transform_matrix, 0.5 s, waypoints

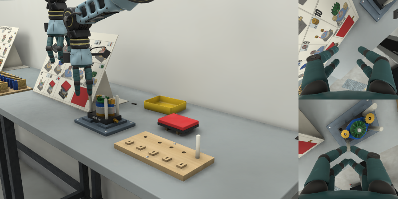R 336 2 992, 0 -2 -100, -51 -86 2, 4, tips 19 -9 131, 19 11 131, -19 5 130, -19 -6 130. L 374 191 1069, 0 0 -100, -79 -61 0, 44, tips 19 30 131, 19 -30 131, -19 -31 131, -19 30 131. Base. Camera -198 -835 1258, 67 68 -29, 71 -70 -1
right matrix: 0.862 -0.507 -0.005 0.336 -0.507 -0.862 -0.025 0.002 0.008 0.024 -1.000 0.992; gripper: 0.004; thumb: 0.019 -0.009 0.131; index: 0.019 0.011 0.131; middle: -0.019 0.005 0.130; ring: -0.019 -0.006 0.130
left matrix: 0.609 -0.793 0.001 0.374 -0.793 -0.609 -0.003 0.191 0.003 0.001 -1.000 1.069; gripper: 0.044; thumb: 0.019 0.030 0.131; index: 0.019 -0.030 0.131; middle: -0.019 -0.031 0.131; ring: -0.019 0.030 0.131
base: 0.000 0.000 0.000

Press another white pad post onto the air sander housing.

right matrix: 0.862 -0.507 -0.005 0.336 -0.507 -0.862 -0.024 0.002 0.008 0.023 -1.000 0.981; gripper: 0.000; thumb: 0.019 0.000 0.127; index: 0.019 -0.005 0.124; middle: -0.019 -0.006 0.125; ring: -0.019 0.006 0.124
left matrix: 0.610 -0.793 0.001 0.374 -0.793 -0.610 -0.001 0.191 0.001 0.000 -1.000 1.069
